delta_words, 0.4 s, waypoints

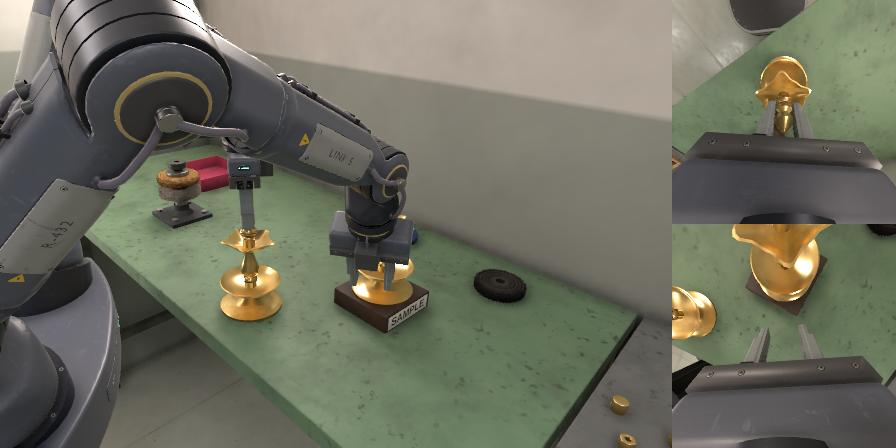R 68 387 626, 8 93 37, 98 0 -22, 41. L -136 336 724, 1 100 0, -17 0 98, 23. Base. Camera 510, 2 43 90, 100 -4 0

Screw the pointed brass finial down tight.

R right 1 L up 1 cw 2 tipleft 1 close 23 B500500500
